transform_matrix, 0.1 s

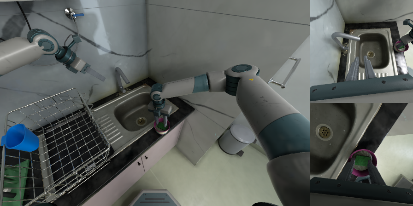R 547 -41 910, -6 -11 -99, -43 -89 12, 46. L 672 300 1179, 41 -36 -84, -66 -75 0, 18. Base. Head 0 46. Camera 137 2 1531, 69 0 -72, 0 -100 0
right matrix: 0.902 -0.429 -0.057 0.547 -0.432 -0.895 -0.110 -0.041 -0.004 0.124 -0.992 0.910; gripper: 0.046
left matrix: 0.629 -0.659 0.412 0.672 -0.551 -0.752 -0.361 0.300 0.548 0.000 -0.836 1.179; gripper: 0.018
base: 0.000 0.000 0.000
head: -0.001 0.801

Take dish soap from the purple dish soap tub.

right matrix: 0.902 -0.429 -0.054 0.547 -0.432 -0.895 -0.109 -0.041 -0.002 0.121 -0.993 0.890
left matrix: 0.629 -0.659 0.413 0.672 -0.552 -0.752 -0.360 0.300 0.548 -0.001 -0.837 1.180
head: -0.003 0.801
